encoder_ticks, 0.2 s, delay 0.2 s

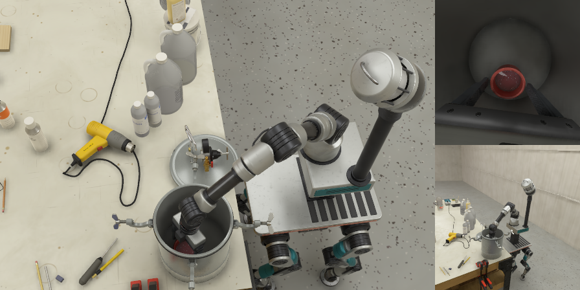R joints -40 48 -17 80 18 46 -11, 569 302 974, 12 6 -99, -48 88 0, 108. Torso joints 277. Camera 589 1021 2845, -9 -51 -85, -99 14 2
1595,2597,1852,2960,2247,2571,1919,108,277

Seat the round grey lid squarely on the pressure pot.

1588,2514,1835,2910,2213,2702,1946,105,277
